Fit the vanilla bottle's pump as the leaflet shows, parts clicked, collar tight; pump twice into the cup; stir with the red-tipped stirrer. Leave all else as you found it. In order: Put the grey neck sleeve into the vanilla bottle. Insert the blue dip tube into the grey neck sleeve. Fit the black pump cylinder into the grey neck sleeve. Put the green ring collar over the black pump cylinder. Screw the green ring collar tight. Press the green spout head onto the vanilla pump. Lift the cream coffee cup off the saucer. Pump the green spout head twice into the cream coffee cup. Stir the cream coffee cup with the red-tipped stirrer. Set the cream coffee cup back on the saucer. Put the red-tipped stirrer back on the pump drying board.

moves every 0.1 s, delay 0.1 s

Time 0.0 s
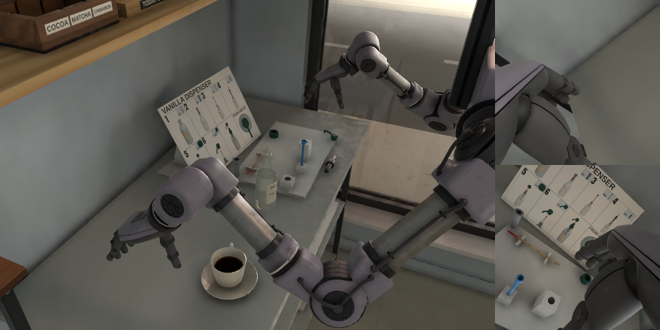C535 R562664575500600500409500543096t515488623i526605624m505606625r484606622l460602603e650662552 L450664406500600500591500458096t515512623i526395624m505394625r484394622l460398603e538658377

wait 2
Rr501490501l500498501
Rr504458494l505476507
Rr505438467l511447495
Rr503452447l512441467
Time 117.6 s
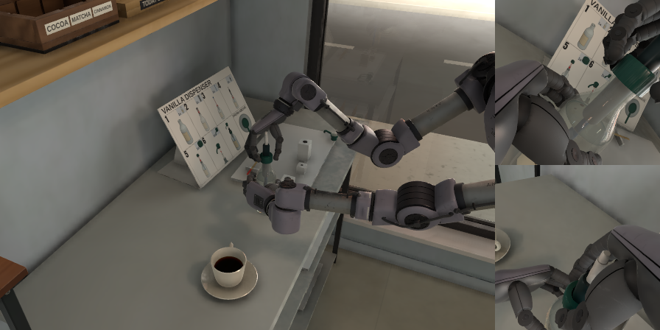C535 R513679518510593464401507491055t514509624i523575625m505581625r486579622l466578610e599675526 L513702519528526592596500471056t516490624i524419626m505417626r486417621l466423609e597665445

R500500502500485500500t502507501m500501500r500501500 Ll498501500
R500500501499491500500t504511501m500498500 Ll498501500
Ri500501500m500497500 Ll498501500
R500500500500500500500 Ll498501501
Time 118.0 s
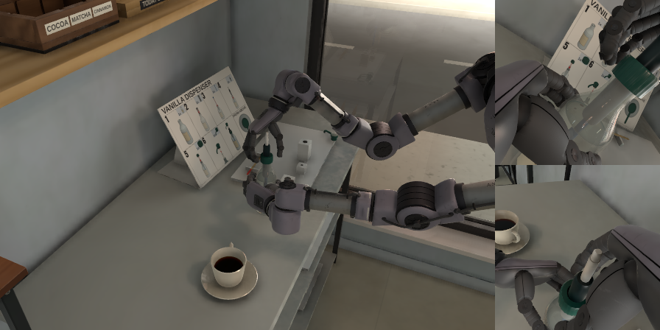C535 R513679519516593466404507474056t515511624i524581625m505583625r486582622l465581610e597673530 L513702519528526592596500471056t515490624i524419626m505417626r486417621l466423609e597665445

Ll498501501
Ll498503500
Rt500502500i500498500m500498500r500498500l500499500 Ll498502500
R500500500503500502500t500505500i500495500m500495500r500495500l501496500 Ll498502500
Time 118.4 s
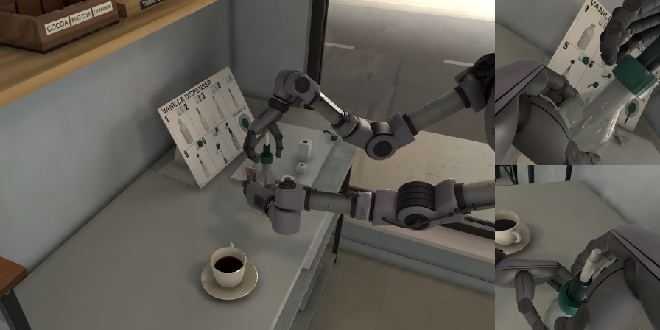C535 R513679518516593467404507475054t515513624i524581625m505581625r486581622l465581610e597673529 L513702519528526592596500471056t515490624i524419626m505417626r486417621l466423609e597665445

R500500500505500503500m500495500 Ll498502500
Rt500504500i500495500m500495500r500495500l501496500 Lt503457488l498502500
Rt500504500i500495500m500495500r500495500l501496500 Ll498502500
R500500501t500504500i500495500m500495500r500495500l501496500 Ll498502500
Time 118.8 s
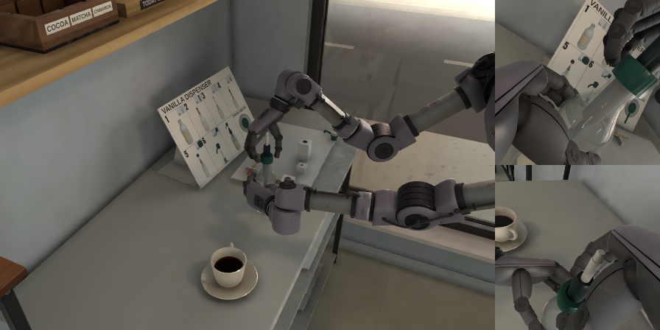C535 R513679519513595471403506475041t515518624i523574625m505575625r487575622l466576610e597673528 L513702519528526592596500471056t515490624i524419626m505417625r486417621l466423609e597665445

Rt500504500i500495500m500495500r500495500l501496500 Ll498502500
Rt500504500i500495500m500495500r500495500l501496500 Ll498502500
Rt500504500i500495500m500495500r500495500l501496500 Ll498502500
Rt499500500i500499500m500499500r500495500l501495500 Ll498502500
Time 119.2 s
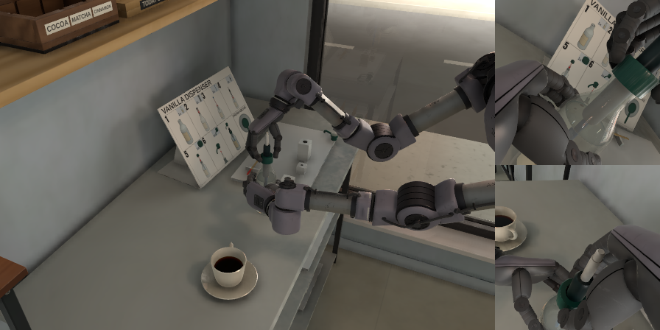C535 R513679519513595471403506475033t515522625i522569626m505569626r487568622l467570610e597673528 L513702519528526592596500471056t515490624i524419626m505417625r486417621l466423609e597665445

Rt501516496i499492498m500496498l501495500 Ll497502500
Rt503531490i499485495m500492497 Ll497501500
Rt504539484i498480493m500489496 Ll497501500
Rt499510499i499492500m500491500 Ll497502500
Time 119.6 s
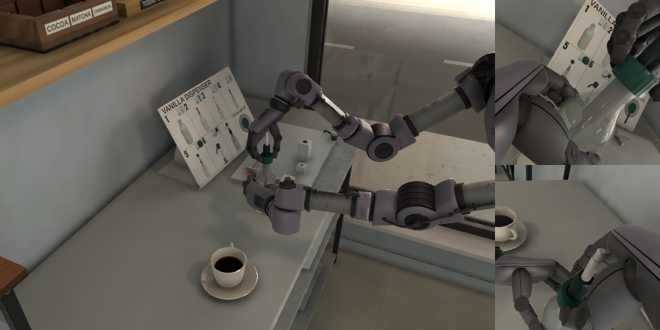C535 R513679519513595471403506475029t514525624i522569625m505570625r488565622l468566610e597673528 L513702519528526592596500471056t515489624i524419626m505417625r486417621l466422609e597665445

Rt501514501m500491501 Ll497502500
Ll497502500
Ri499493499 Ll497501500
Ri499493499 Ll497501500
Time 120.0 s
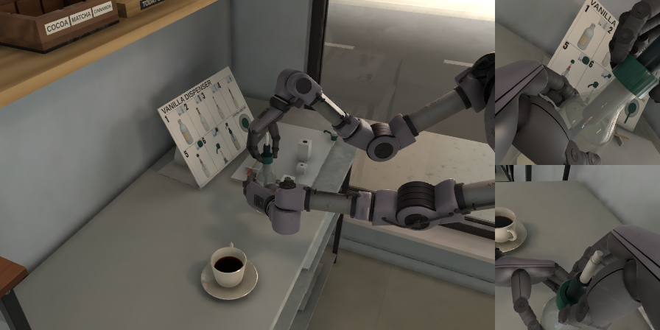C535 R513678519513595471403505475031t514523627i522568627m505569628r488565622l468565610e597673528 L513702519528526592596500471056t515490624i524419626m505417625r486417621l465422609e597665445

Rt501515498 Ll497501500
Rt501515499i499492500 Ll497502501
Ll497502501
Ll497503500
Ll497502500
Ll497502500
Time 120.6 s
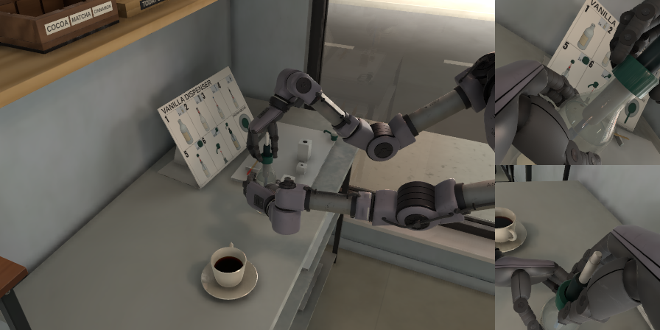C535 R513678519513595471403505475031t514523628i522568628m505568628r488565622l468565610e597673528 L513702519528526592596500471056t515490624i524419626m505417625r486417621l466423609e597666445

Ll497502500
Ll497503500
R501503500500501500500 Ll497502500
R501502500500506500500 Ll497502500
R501501500500511500500 Ll497502500
R501501499500514500500 Ll497502500
R501501500501514500500 Ll497502500
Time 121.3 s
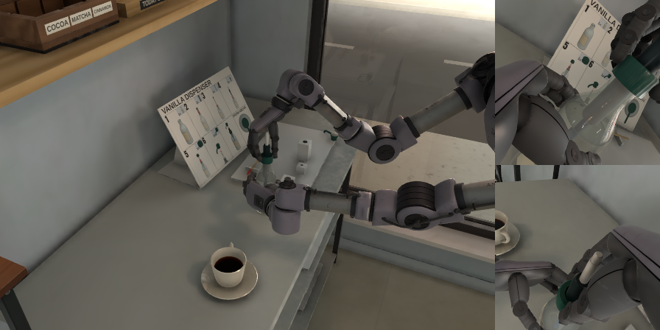C535 R513678519509595469401505487031t512523628i522568628m505569629r488565622l468565610e599675525 L513702519528526592596500471056t515490624i524419626m505417625r486417621l466423609e597665445

R500501500501509500500 Ll497502500
R500501501 Ll496502500
Ll496502500
Ll496502500
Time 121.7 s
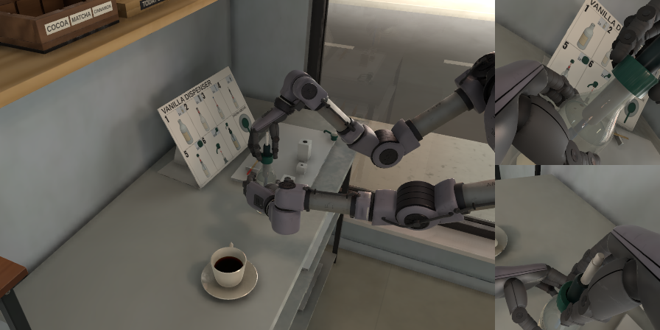C535 R513678519506595469400505495031t511523628i522567628m505569629r488565622l468565610e599676523 L513702519529526592595500470056t515489624i524419626m505417625r486417621l465422609e596665445

R500501501500501500500 Ll496502500
R500501501500505500500 Ll496502500
R500501501500509500500 Lt504458488l496502500
R501501501500510500500 Ll496502501
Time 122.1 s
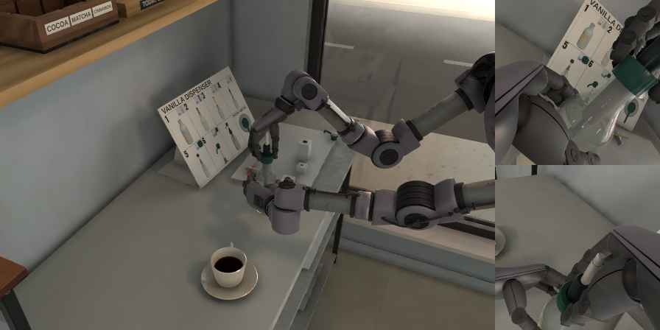C535 R513678519505595469400505500031t511523628i522567628m505569629r488565622l468565610e600676522 L513702519529526592595500470056t515489624i524419626m505417625r486416621l465422609e596665445

R501501501500509500500 Ll496502501
R500501501500506500500 Ll496503500
Ll496503500
Ll496503500
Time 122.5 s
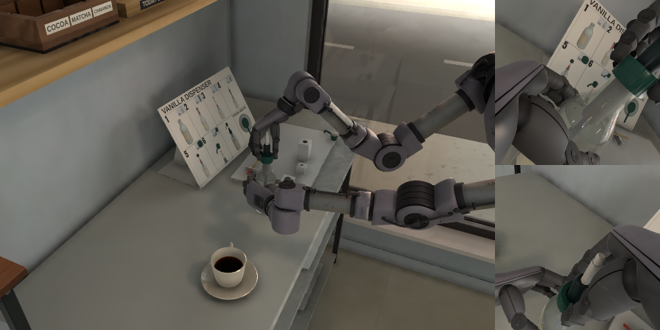C535 R513678519502595468400505508031t510523628i522567628m505569629r488565622l468565610e601677520 L513702519529526592595500470056t515489624i524419626m505417625r486416621l465422609e596665445

Ll496503500
R501501500500502500500 Lt505458489l496503500
R501501500500505500500 Ll496503500
R501501500500508499500 Ll496502500
R500501500501510499500 Ll496502500
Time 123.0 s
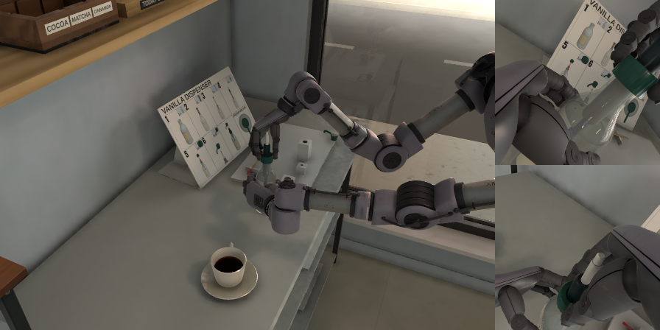C535 R513678519501595468401505512031t510523628i522567628m505569629r488565622l468565610e601678519 L513702519529526592595500470056t515489624i524419626m505417625r486416621l466422609e596665445

R500501500501509500500 Ll496502500
R501501500500506500500 Ll496502500
Ll496502500
R500501501 Ll496502501
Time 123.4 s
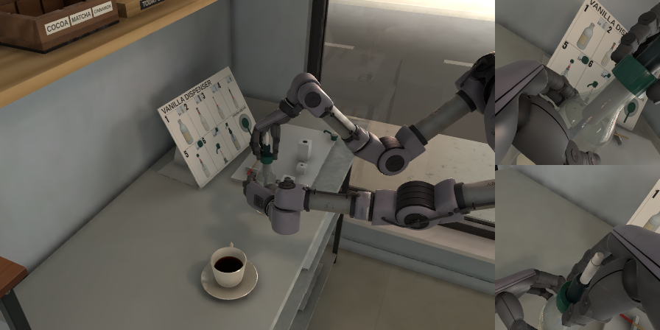C535 R513678519498595468403506522030t509523628i522567628m505569629r488565622l468565610e602678516 L513702519529526592595500470056t515489624i524419626m505417625r486416621l465422609e596665445

Ll496502501
Rm500493497 Ll496503500
Rt506514499m500488495 Ll495503500
Ll495503500
Ri499493499 Ll495503500
Ll495503500
Rt506514499 Ll495502500
Ll495502500
Ll495502500
Ll495502500
Lr500507500l495502500
Ll495502500
Ll495502501
Ll495502501
Ri500503499 Ll495503500
Ri500500499 Ll495503500
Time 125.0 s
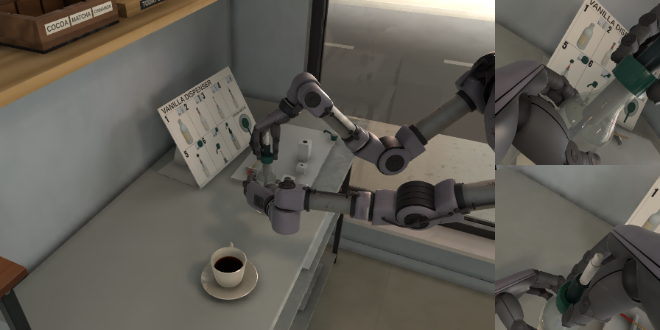C535 R513678519498595468403506522030t509522628i522567629m505568628r488565622l468565610e602678517 L513702519529526592595500470056t515489624i524419626m505417625r486416622l465422609e596665445

Rt505513499i500498499 Ll495503500
Ll495502500
Li499523495l495503500
Ri500497499 Ll495503500
Ll495502500
Ll495502500
Ll495502500
Ll495502500
Ll495502500
Ll495502500
Ll495502500
R500500500500502500500 Ll495502501
R500500500500505500500 Ll495502501
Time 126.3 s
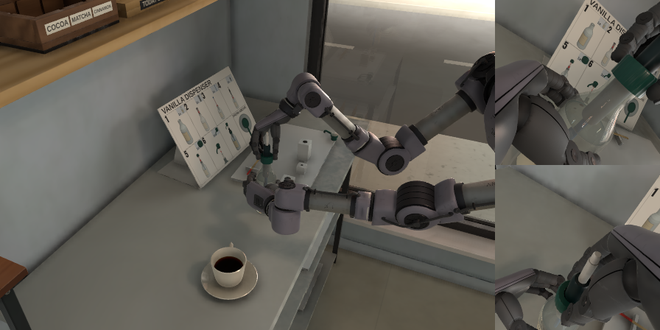C535 R513678519498595468403506522031t510523628i522569627m505568628r488565622l468565610e602678517 L513702519529526592595500470056t515489624i524419625m505417625r486416622l465422609e596665445

R501501499500508500500 Ll495503500
R501501499500510500500 Ll494503500
R501501500500510500500 Ll494503500
Ll494502500
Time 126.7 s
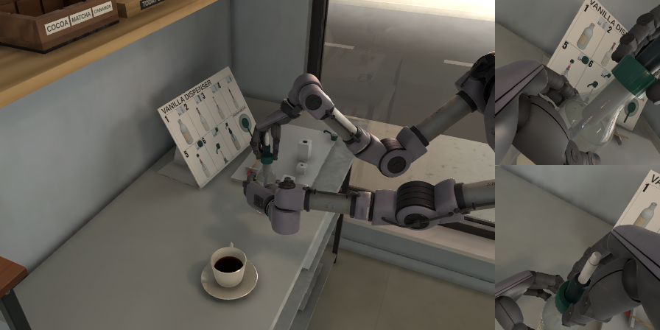C535 R513678519495595468406506533030t509523628i522569627m505567627r488565622l468565610e603678513 L513702519529526592595500470056t515489624i524419625m505417625r486416622l466422609e596665445

R500501499 Ll494502500
Lt506458489l494502500
Ll494502500
R500501499500499500500 Lt504469494i499516498m500510498r500505500l497501500
